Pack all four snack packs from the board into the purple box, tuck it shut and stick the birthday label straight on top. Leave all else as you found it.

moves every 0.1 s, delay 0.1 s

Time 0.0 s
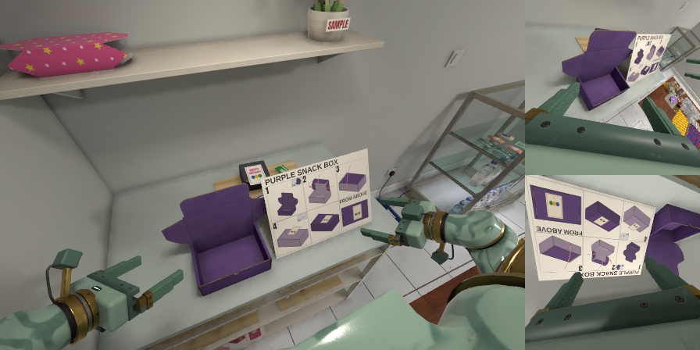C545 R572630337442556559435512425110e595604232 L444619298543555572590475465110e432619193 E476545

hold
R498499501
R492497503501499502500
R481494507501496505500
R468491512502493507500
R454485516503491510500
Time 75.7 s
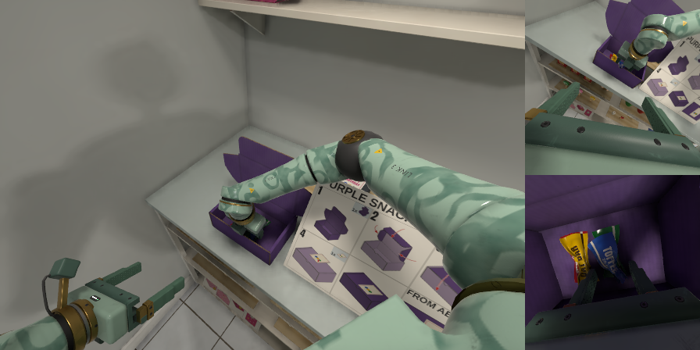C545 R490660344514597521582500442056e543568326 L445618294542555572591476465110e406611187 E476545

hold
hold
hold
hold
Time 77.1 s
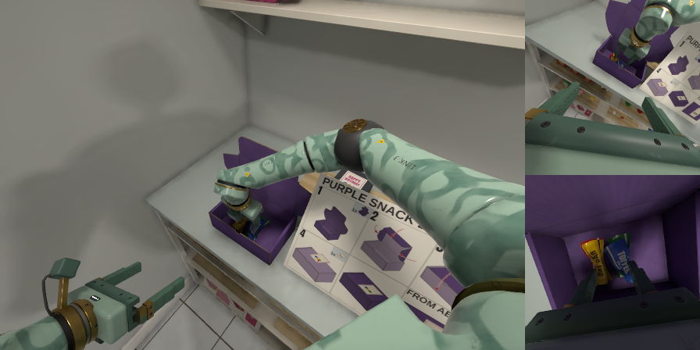C545 R486652352514597521582500442056e540564327 L445618294542555572591476465110e406611187 E476545

R470500519
R478500515501500500500
R481500513
R482500512
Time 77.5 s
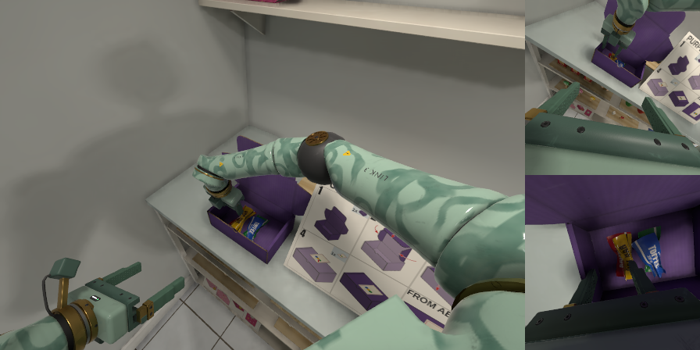C545 R473651361515597520581500442056e523567321 L445618294542555572591476465110e406611187 E476545

R484498511
R493485503
R504470493
R512460488
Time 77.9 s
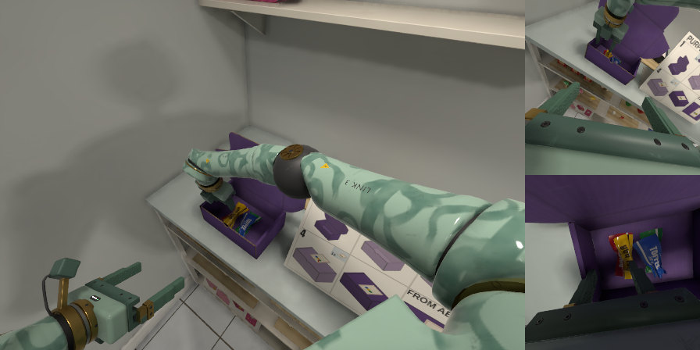C545 R467649364515597521581500442056e515567317 L446618294542555572591476465110e406611187 E476545

R514455486e533468522
R513450485
R514447486
R515448486
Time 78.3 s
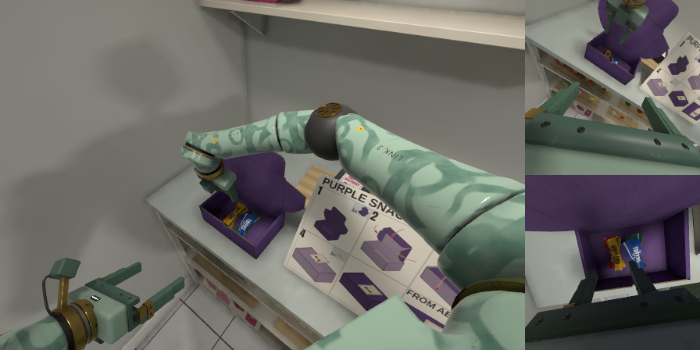C545 R472631359514597522582501442056e529553326 L445618294542555572591476465110e406611187 E476545

R516448486
R517448486
R517449486
R517448486
